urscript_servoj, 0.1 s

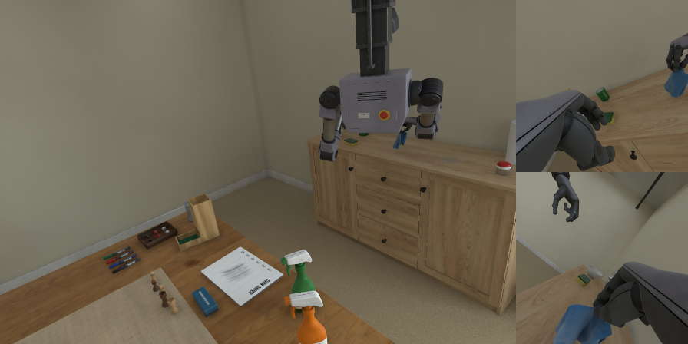R joints 38 -4 64 60 -73 -70, 653 -37 988, 20 48 -85, 32 79 52, 0, tips 14 39 125, 21 50 126, 5 48 125, -12 43 56, -28 40 51. L joints 7 10 131 12 -89 10, 489 280 1086, 20 -10 -98, -98 0 -20, 35, tips 15 -22 124, 23 -72 125, 5 -72 125, -11 -40 66, -27 -38 59. Torso joints 552. Base. Camera -1592 -294 1737, 78 49 -39, 47 -87 -16
servoj([0.6626, -0.0643, 1.1097, 1.0443, -1.2730, -1.2154]) # right
rq_move(255) # right
set_thumb([0.014, 0.039, 0.125]) # right
set_index([0.021, 0.050, 0.126]) # right
set_middle([0.005, 0.048, 0.125]) # right
set_ring([-0.012, 0.043, 0.056]) # right
set_little([-0.028, 0.040, 0.051]) # right
servoj([0.1297, 0.1831, 2.2930, 0.2167, -1.5572, 0.1773]) # left
rq_move(162) # left
set_thumb([0.015, -0.022, 0.124]) # left
set_index([0.023, -0.072, 0.125]) # left
set_middle([0.005, -0.072, 0.125]) # left
set_ring([-0.011, -0.040, 0.066]) # left
set_little([-0.027, -0.038, 0.059]) # left
set_torso([0.552])
set_base([0.000, 0.000, 0.0000])

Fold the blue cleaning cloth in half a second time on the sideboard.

servoj([0.6706, -0.0514, 1.0869, 1.0774, -1.2486, -1.1795]) # right
set_thumb([0.020, 0.074, 0.107]) # right
set_index([0.019, 0.031, 0.117]) # right
set_middle([0.005, 0.033, 0.115]) # right
set_ring([-0.012, 0.042, 0.056]) # right
set_little([-0.027, 0.040, 0.051]) # right
servoj([0.1301, 0.1818, 2.2928, 0.2159, -1.5574, 0.1766]) # left
rq_move(161) # left
set_thumb([0.015, -0.021, 0.124]) # left
set_index([0.022, -0.072, 0.125]) # left
set_ring([-0.011, -0.040, 0.067]) # left
